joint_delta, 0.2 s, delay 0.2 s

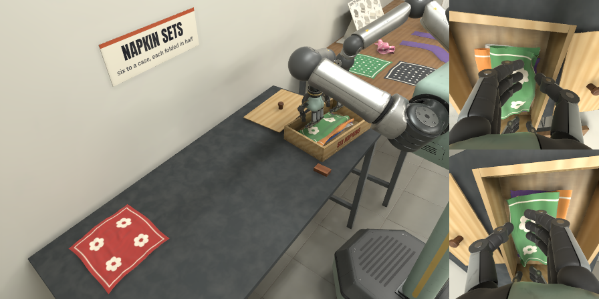R joints 117 17 -121 104 -62 15 -5, 529 -73 90, 9 0 -100, -100 0 -9, 19, tips 0 -28 145, 23 9 147, 0 9 147, -23 9 146. L joints 116 22 -119 105 -65 13 -8, 529 97 90, 9 0 -100, 100 0 9, 20, tips 0 28 145, 23 -9 147, 0 -9 146, -23 -9 147. Torso joints 651. Base. Camera -193 1054 934, 63 -43 -64, -62 -78 -9

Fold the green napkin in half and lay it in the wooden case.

R496481507459483566481501t500500500i500500500m500500500r500500500 L496481508460484565481499t500500500i500500500m500500500r500500500 B500500500
